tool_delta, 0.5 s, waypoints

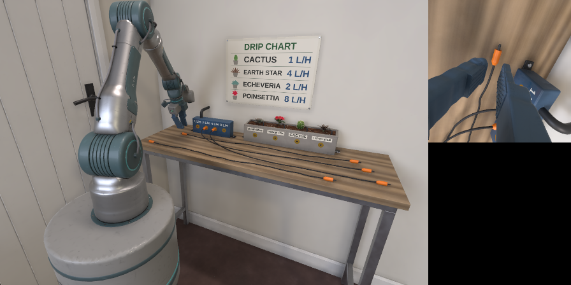R -167 363 1167, 12 93 33, 40 -35 84, 19. Base. Camera 432, 0 37 93, 100 1 0

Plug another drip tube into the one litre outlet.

R498501563500500500500 B500500500
